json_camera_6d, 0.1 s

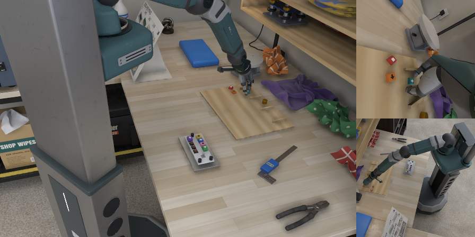R 318 -132 1430, 21 86 47, 48 -51 72, 19, tips 15 23 125, 16 70 126, 6 43 74. Base. Camera 761, 2 -81 -59
{"arm": {"position": [0.318, -0.132, 1.430], "rotation": [-0.853, -0.072, 0.516, 0.476, -0.511, 0.716], "gripper": 0.019, "thumb": [0.015, 0.023, 0.125], "index": [0.016, 0.070, 0.126], "middle": [0.006, 0.043, 0.074]}, "base": [0.000, 0.000, 0.000]}

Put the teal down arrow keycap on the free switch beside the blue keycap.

{"arm": {"position": [0.318, -0.132, 1.430], "rotation": [-0.854, -0.071, 0.516, 0.475, -0.511, 0.716], "gripper": 0.009, "thumb": [0.015, 0.029, 0.125], "index": [0.016, 0.063, 0.126], "middle": [0.007, 0.044, 0.074]}, "base": [0.000, 0.000, 0.000]}
